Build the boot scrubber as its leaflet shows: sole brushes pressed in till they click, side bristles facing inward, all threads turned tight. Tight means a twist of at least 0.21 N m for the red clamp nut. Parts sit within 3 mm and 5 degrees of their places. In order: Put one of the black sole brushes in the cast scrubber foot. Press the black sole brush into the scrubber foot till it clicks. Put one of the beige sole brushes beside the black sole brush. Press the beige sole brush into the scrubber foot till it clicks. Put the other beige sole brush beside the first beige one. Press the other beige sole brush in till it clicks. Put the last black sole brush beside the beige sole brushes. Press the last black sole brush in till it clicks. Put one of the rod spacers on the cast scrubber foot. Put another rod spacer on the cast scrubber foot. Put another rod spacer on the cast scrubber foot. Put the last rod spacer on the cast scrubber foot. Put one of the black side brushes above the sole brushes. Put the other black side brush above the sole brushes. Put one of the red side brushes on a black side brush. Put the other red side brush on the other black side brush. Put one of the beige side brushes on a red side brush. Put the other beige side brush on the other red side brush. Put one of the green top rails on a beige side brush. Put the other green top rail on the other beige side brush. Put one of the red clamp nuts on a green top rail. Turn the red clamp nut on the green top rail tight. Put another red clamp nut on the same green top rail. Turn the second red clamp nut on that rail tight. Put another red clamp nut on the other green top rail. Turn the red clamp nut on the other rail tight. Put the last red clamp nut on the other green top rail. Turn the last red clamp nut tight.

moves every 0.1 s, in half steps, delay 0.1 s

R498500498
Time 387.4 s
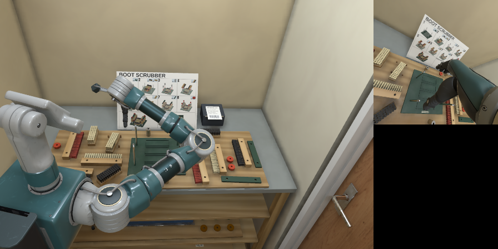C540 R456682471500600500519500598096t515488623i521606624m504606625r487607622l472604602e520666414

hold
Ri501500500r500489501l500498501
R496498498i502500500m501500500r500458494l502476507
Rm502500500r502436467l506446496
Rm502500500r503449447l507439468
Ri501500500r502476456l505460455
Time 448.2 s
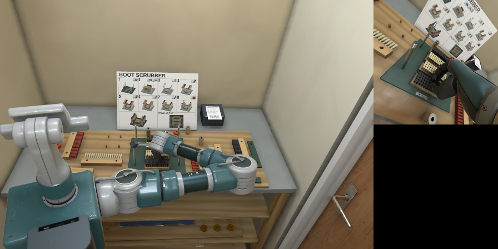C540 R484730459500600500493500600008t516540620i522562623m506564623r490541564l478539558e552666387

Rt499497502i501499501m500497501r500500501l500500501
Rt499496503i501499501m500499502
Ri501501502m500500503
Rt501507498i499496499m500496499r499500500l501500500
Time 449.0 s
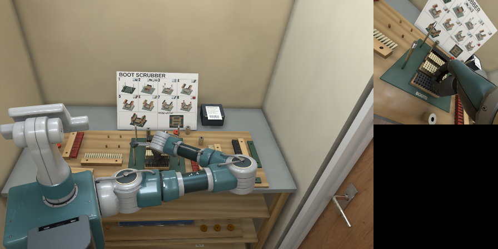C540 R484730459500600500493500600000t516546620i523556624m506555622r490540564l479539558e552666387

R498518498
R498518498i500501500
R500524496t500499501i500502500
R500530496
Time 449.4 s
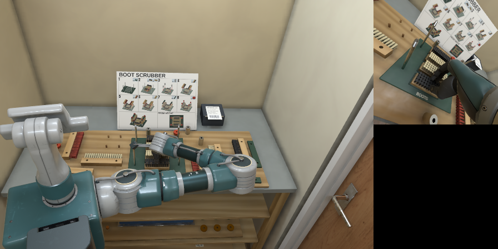C540 R484731459500600501493499600012t515533624i523559625m506561625r490540566l479539560e552666387

R500534498i501502500
R500536498t500497501
R500538498
R500534498t500496502
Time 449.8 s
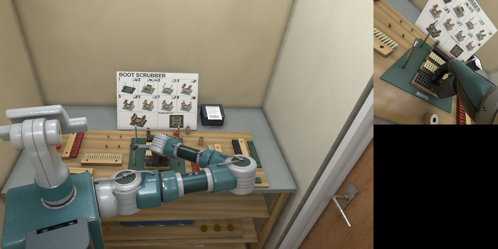C540 R484731459500600502493498600011t515535623i524561625m506562625r490540566l479539560e552666388

R500522498t501501500i499500500m500498499
R500506498t501509498i499496499m500495498r500500497l500500498
R500490498t502516495i498492498m500492497l501500497
R500476498r500500497
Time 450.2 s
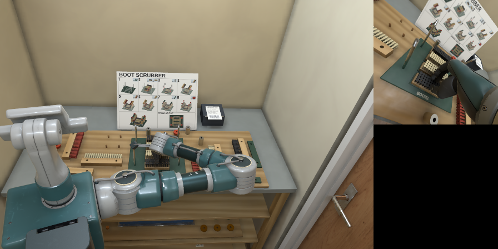C540 R484731459500600500493500600010t515535623i524561625m506560624r490540565l479539559e552666388

R496476496t499491502i501504501m500504502r500500502l500500502
R496486496t499487504r500500502l500500502
Rr500500502
Rr500500501l500500501
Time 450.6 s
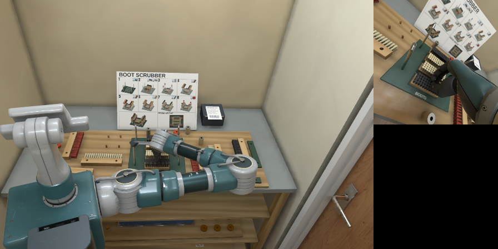C540 R484728459500600500493500600007t515538623i523560625m506559624r490540565l479539559e552666387

hold
R503494492500490500500t500494500i500505500m500506500
R509484481500474500500t500489500i500510500m500511500
R518482467500454500500e514490419
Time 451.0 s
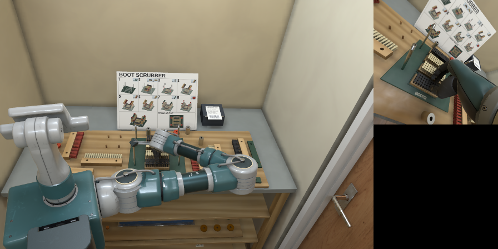C540 R484728459500600500491500600015t515532624i524562625m506562625r490540566l478539560e553665386

R525488456500438500500e509476408
R528496452500430502500e502452418
R529502454500432500500e494438441
R527504460500436500500
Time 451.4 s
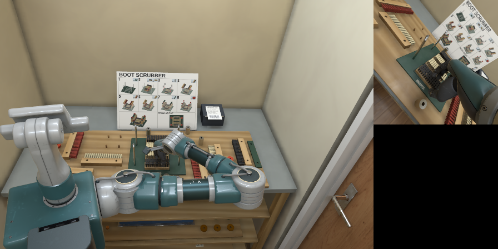C540 R489725451500600500454500589034t515523624i524571625m506571625r490540566l478539560e554660370

R525510464500442500500
R520512467500448502500
R514518473500458502500
R507520480500470500500
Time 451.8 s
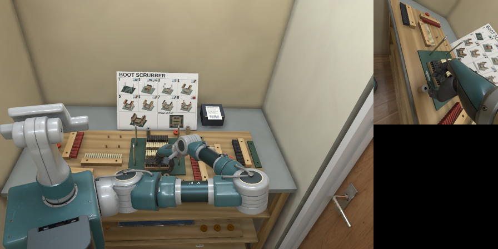C540 R494727443500600500422500563034t515522624i524571625m506572625r490540566l478539560e553655362

R503514488500484500500
hold
hold
hold
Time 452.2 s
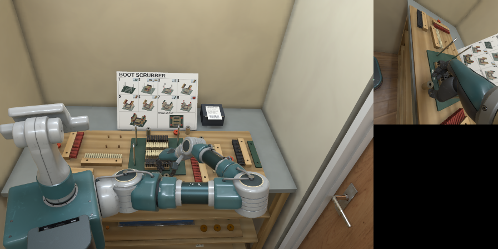C540 R496730441500600501414499552034t515522624i524571625m506572625r490540566l478539560e554657362

R498516500
R498530500
R498538500
R498534500
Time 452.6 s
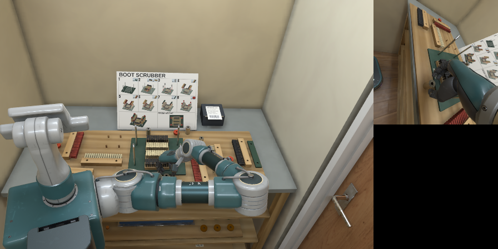C540 R496733441500600500415499552034t515522624i524571625m506572625r490540566l478539560e554657363

R498526500
R498518500
hold
hold
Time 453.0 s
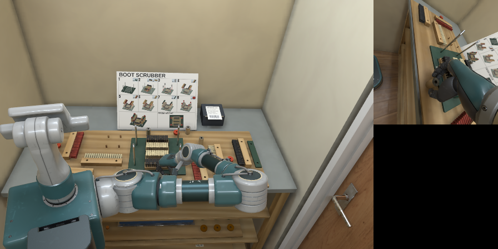C540 R496739441500600500415500552034t515522624i524571625m506572625r490540566l478539560e554657366

R498500498
Rt500506500i500495500m500495500
Rt500511500i500490500m500489500
Rt500506499i500498500m500498500l500500499
Rt502520494i499491498m500491497r500501498l501501498
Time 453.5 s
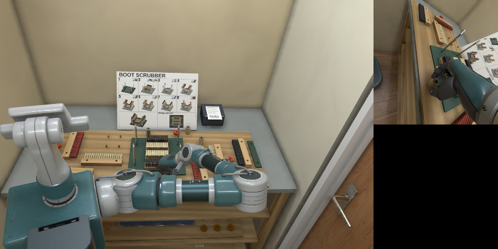C540 R496739441500600500415500552021t515529624i524565625m506565625r490540566l478539560e554657366

Rt500499500i499500500m500497500r500501500l501500500
Rt501509497i499493498m500494498l501500500
Rt503525490i498484495m499487495r500500498l500500498
Rt505536482i497481493m499485492
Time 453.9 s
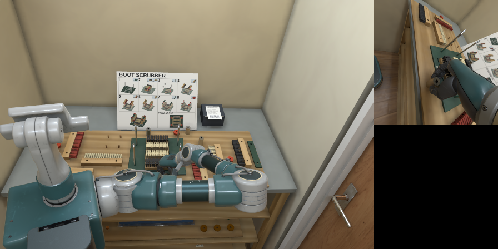C540 R496739441500600500415500552016t515532623i524564625m506562624r490541566l479539559e554657366

R496494500t504534483r500500497
R496488500t504534483i497480493m500484492r500500497l501501498
R498478500t504534483i497479492m500483492l501501498
R498470500r500500497l501501498
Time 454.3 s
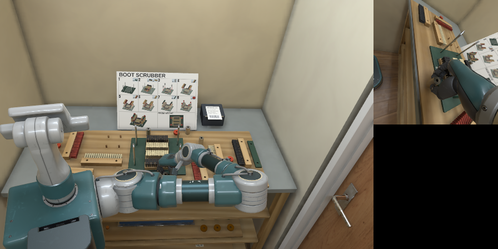C540 R496737441500600500414500552013t516535623i524564625m505562624r490541562l479540556e554657365

R498466498t503532484i496480492m500484492r500500497l500500498e499504484
R498466498t503530486i498481493m501485493l500500498e499506484
R498474498t502528487i498482493m502486493r500501497l500500498
R498486500t502527488m502487494l500501498
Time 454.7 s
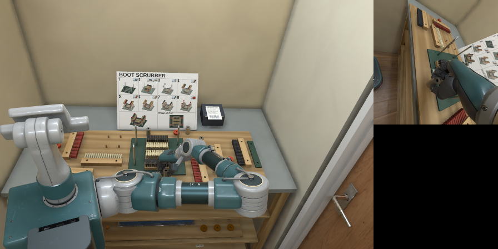C540 R496731441500600501415500552012t516535623i524564625m504561624r490541559l479540553e554657362

Rt502526489i497484494m501487494
Rt501524490i497485495m500488494r499501499
Rt501523490i497486495l500501499
R494496500500498500500t501522491m499489495r499501499
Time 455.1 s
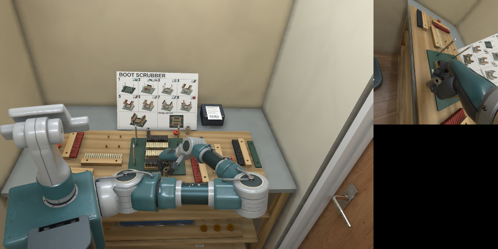C540 R496730441500600500414500552013t515534623i524563625m506562625r490542557l479541552e554657362

R483476507502490500500t501521492i497487496r500501499
R469452516502482500500t501523491i497486495
R448432526502470500500t502524490i498485495m500488494
R431422535502460502500
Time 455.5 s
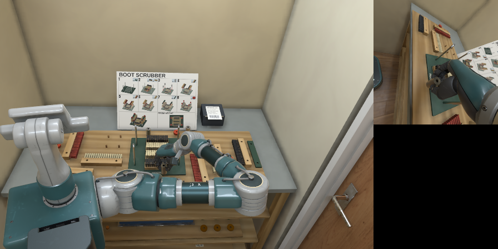C540 R492724443500600501410499544013t515534623i524564625m505562625r490543556l478542551e554658364

R421418542502452504500
R419420544502450504500t502525489m501487494
R415424544502448504500
R415432544502448504500
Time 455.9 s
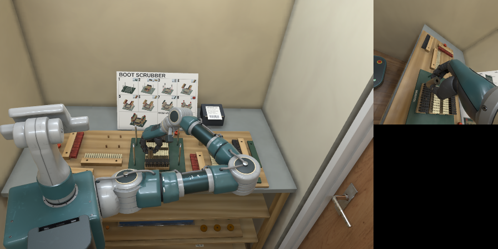C540 R476707452497600502401496512013t515534623i525563625m506562624r490543556l478542551e553663384

R421446540502452504500
R433466533502460504500
R452492521502472502500t502524490m499488494
R473510510500484502500
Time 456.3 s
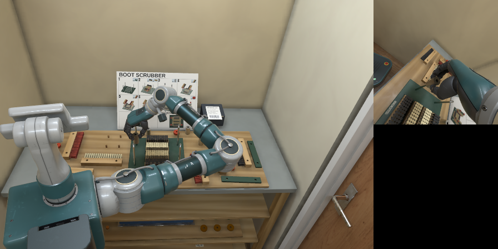C540 R461698460493600501402493481013t515534623i525563625m506562625r490543556l478542551e544668409

R490514503500492500500
R496506500t502523491
hold
hold
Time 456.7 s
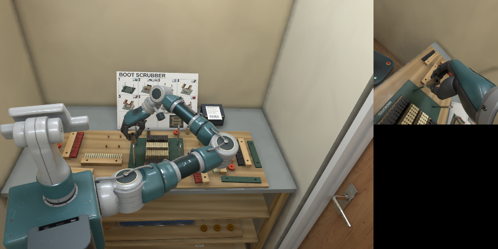C540 R459700461493600501403493475013t515534623i525563625m506562624r490543556l478542551e541669414

R498504496498502502500
R500510496496502502500
R500516498
R500516498
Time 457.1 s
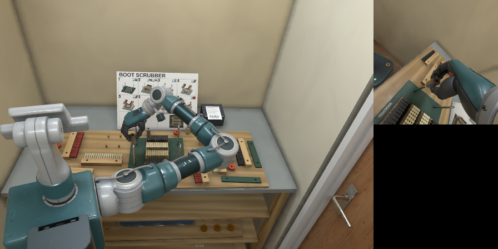C540 R459702461492600499403492476013t515534623i525562625m506561624r490543556l478542551e541669414

R498518496
R498522496
R498534498
R498546498496498500500
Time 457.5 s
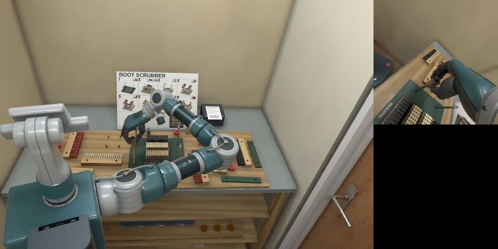C540 R459706461492600499403492476013t515534623i525562625m506561624r490543556l478542551e541670413

R498556500482498495500
R498560504469498492500e471512542
R495560508461496489500
R496558506459496489500
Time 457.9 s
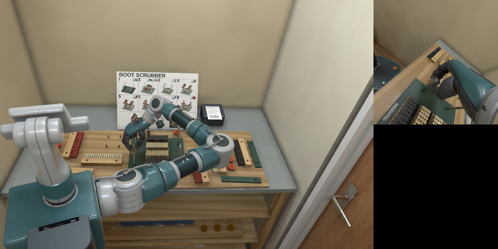C540 R459718461496599484403492476013t515534623i525563625m505561624r490543556l478542551e539672417

R496560506457498489500
R498562506459498489500t503524490i496485494
R498562502473498492500
R498556500486498495500
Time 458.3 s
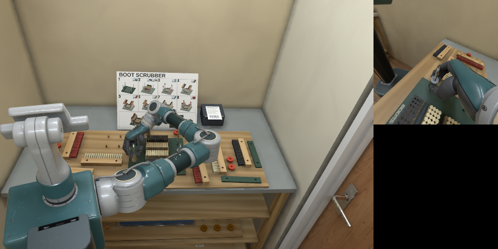C540 R459728462502591459403492477014t516534623i525563625m505562624r490543556l478542551e530677427

R500538498t502527489i496482493m501487495
R500520496t502524490i497483493m501488495
R498508496t502518493i497486495m500491496
R498502496t503517494
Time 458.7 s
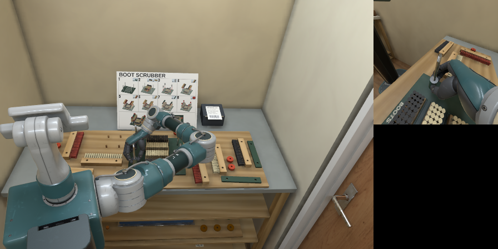C540 R459737462504589454403492476014t514534623i524564625m507563625r490543556l478542551e527681430

Rt504519493m499490496
Rt505524491i498484494m499488495
Rt506529488i498482493m499485494
Rt503515495i499490497m500492497
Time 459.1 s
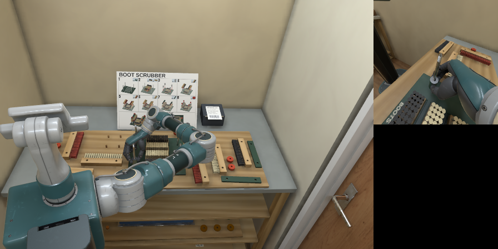C540 R459737462504589454403492476014t514534623i524564625m506562624r490543556l478542551e527681430

Rt500499500i499500500m501500500
Ri499501500m501502500
Rt500498500i499502500m500502500
Rt500498500i499502500m500503500
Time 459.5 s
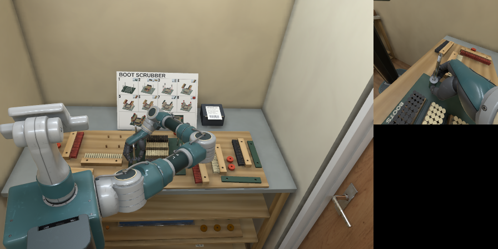C540 R459737462504589454403492476017t514532623i524566626m506563625r490543556l478542551e527681430

Rt500497500i500502500m500503500
Rt500493500i500505499m500505500r500500503l500498503
Rt501494501i500503500r500499504l500499503
Rt501495501i500502500m500503500r500498507l501498506
Rl500499504
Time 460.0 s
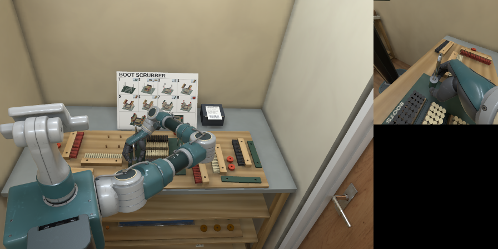C540 R459737462504589454403492476028t514526623i523570625m506568625r490542558l478541553e527681430

R500482498m500501500r500501503l500500503
R500454498r500500502l500500502
R498420498t501500500r500500502
R498394496e508464499
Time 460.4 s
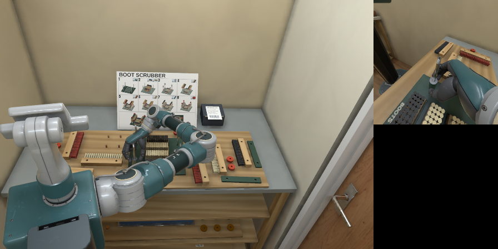C540 R459733462504589454403492476031t514523624i523570625m506570625r490542563l478540557e527680429

R498378500500502500500l500500501
R502374506502504500500r500499501
R504384524506516500500t500499500i500501500m500501500
R510400553514534499500l501499501
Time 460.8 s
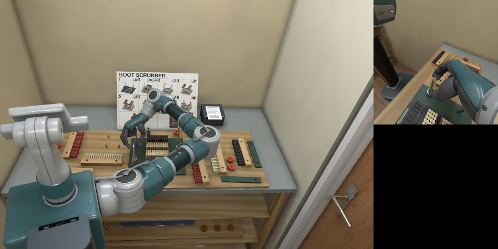C540 R459710462503589455403492477032t515523624i523570625m506570625r490541565l478540559e529673429

R516428581522550498500
R519462598528560496500
R518498606529564492500
R518524608529566490500e511494491
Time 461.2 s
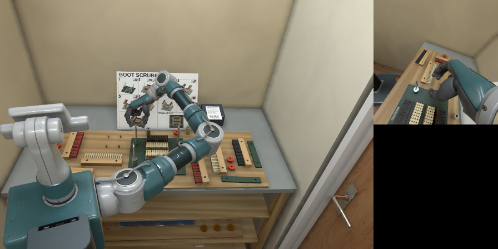C540 R462695478492594468400494507033t515523624i523571625m506571625r490540566l479539560e531669427

R516546605527564486500e509496493
R515562599527560484500
R512580589523554484500
R508594577519548485500
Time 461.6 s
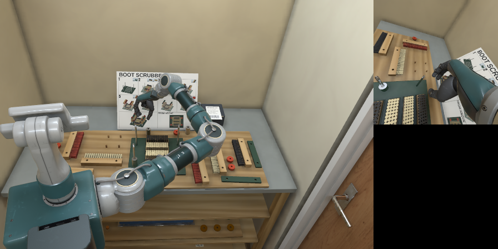C540 R465701498491599486410498544033t515523624i523571625m506571625r490540566l479539560e531668426

R508598557513536487500
R503592536509524491500
R501576518506514494500
R500558506504506496500
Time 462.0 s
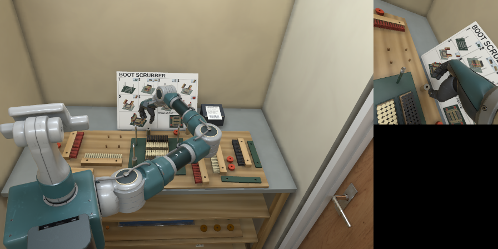C540 R468721514498600499428500570033t515523624i523571625m506571625r490540566l479539560e529672429

R500536500
hold
R498504496
hold
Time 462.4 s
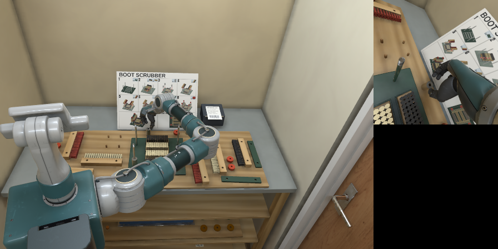C540 R468730515500600500430500572033t515523624i523571625m506571625r490540566l479539560e528674429

hold
R500514498
R500530498
R500538496
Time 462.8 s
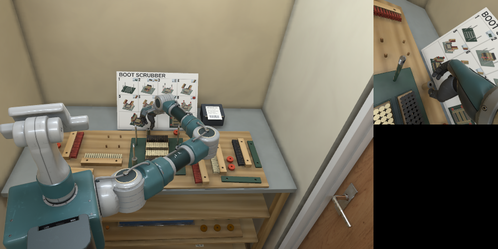C540 R468731515500600500430499572033t515523624i523571625m506571625r490540566l479539560e528674429

R500534496
R500524496e498502502
R498516496
R498506498
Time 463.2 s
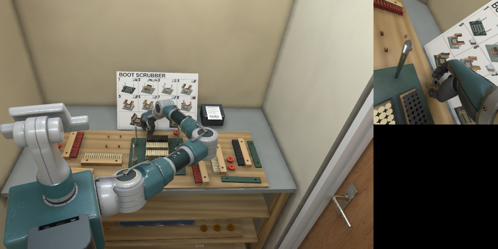C540 R469738515500600500430500572033t515523624i523571625m506571625r490540566l479539560e528676429

hold
hold
Rt500503500i500497500m500498500
Rt500508500i500492500m500493500
Rt500504500i500498500m500499500
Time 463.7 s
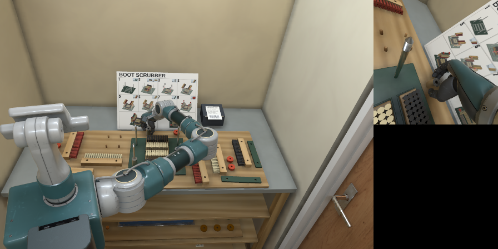C540 R468739515500600500430499572031t515524624i523570625m506570625r490540566l479539560e528676429

Rt502518495i499491498m500492498r500500498l500500498
Rt500502500i500496500m500497500r500500501l500501500
Rt500501501r500500501l500500501
Rt500508498i500496499m500496499r500501500l501500500
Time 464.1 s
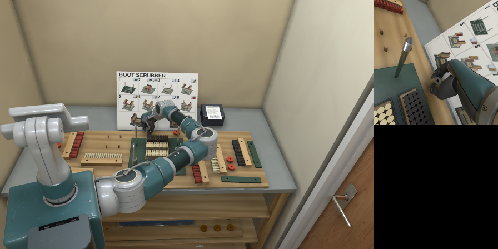C540 R468739515500600500430499572017t516533623i523564625m506565624r490540565l479539559e528676429

Rt503529488i499489495m499489495r500500497l500500497
Rt506542477i497482492m499482491l501500497
R498490498t505539478i497482492m499482490r500500497l501500497
R498482498t505539479i497479492m499479490r500500497l501500498
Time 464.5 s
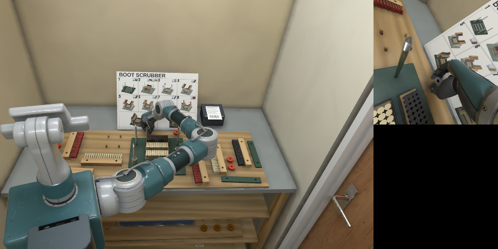C540 R469739515500600500430500572013t516535623i523562624m506564625r490540563l479539557e528676429

R498470498r500500497l500500498
R500466496t504537479r500500497l500500498
R498464496t504534482i496481492m502481491r500500497l500500498
R498468498t503528486i496483493m503485493l500501498
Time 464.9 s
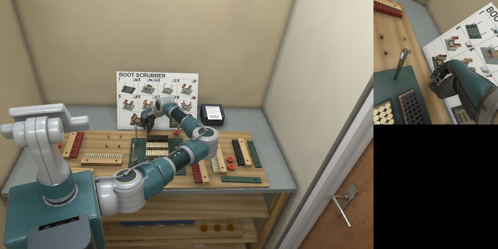C540 R469733515500600500430499572010t516537623i525563625m502562624r491540560l479539554e528675429

R498478498t501522491i496486495m503489495r500501497l500501498
Rt500514495i497489497m502492497l500501498
Rt499512496i497490497m502493497
Rt500511496r499501499l500501499
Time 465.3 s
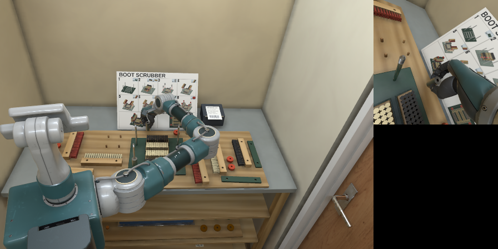C540 R469730515500600500430499572013t516535623i525563625m505563625r491541557l479541552e529674429

Ri498491497m501493497
R496482494r499502499
R493454487t502516495i497490497m500492497
R486422473502500500500t502519493i497489496m500491496
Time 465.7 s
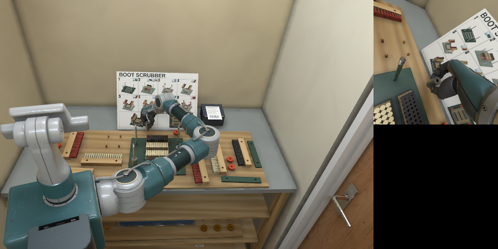C540 R469729515500600500430500572014t515534623i525563625m506563625r490542556l478541551e529674429

R479402454504500502500
R472394440506500502500i497488496m501490496
R467396429506500502500t503522491i497487495m501489495e526474474
R463412427504500502500t504526488i497485494m500487494e518476475
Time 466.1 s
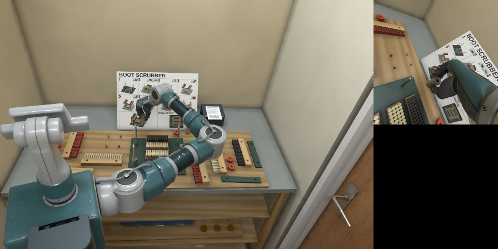C540 R464709506498600504430496572014t515534623i524563625m506563625r490543556l478541551e533670425

R465434429504500502500t504529486i497483493m500486493
R474468442502500502500m500485493
R483498463502500502500t504529486i496482493
R491514481t504528487
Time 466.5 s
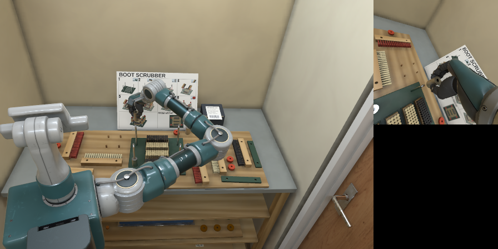C540 R458698493497600506431493572013t515535623i525563625m506563625r490543556l478541551e537666420

R495512492t503522491i497486495m500488495r500501499l500501499
Rt502517494i498489496m500491496
Rt502516494r500501500
Rt502515494m500492496
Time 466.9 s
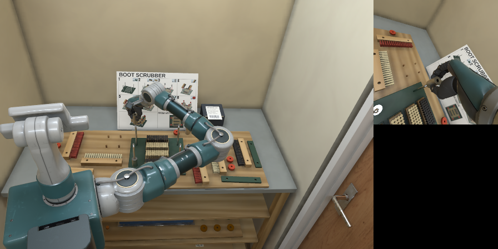C540 R457700492496600507431493572013t515535623i524563625m506563625r490543555l478542550e537667419

R498500496t503515495i497490497l500500501
R498506498t503518493i497489496m500491496
R498512498502500500500t503522492i497487496m500489496
R498516498t503523490i497486495m501489495
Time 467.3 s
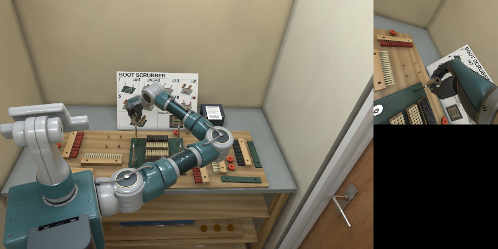C540 R457701492496600507431493572014t516534623i524563625m505563624r490544556l478542551e537667419

R498516496t503524490i497485495
R498516496
R498522496t503522491i497485495
R498534498
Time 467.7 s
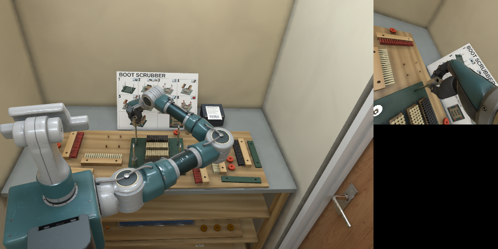C540 R457705492496600507431492572013t516535623i524563625m506563625r490544556l478542551e538667419

R498548498498500502500
R502556498487498511500t503520492i497486495m500490496
R504558502476498522500
R504558502472498530500
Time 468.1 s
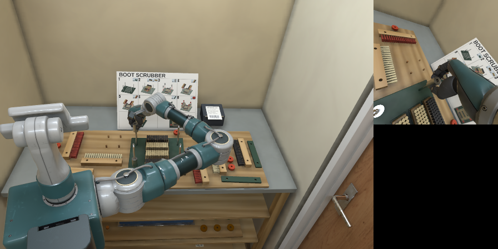C540 R457715492491600502430493571014t516534623i524563625m506563624r490544556l478542551e538669418

R504560502470498532500t503523491m500489495
R506560502470498532500t503520492i498487495m500490496
R504560502472498530500t503524490i498485494m500488495
R502558500480498523500t504528487i497483493m500486494
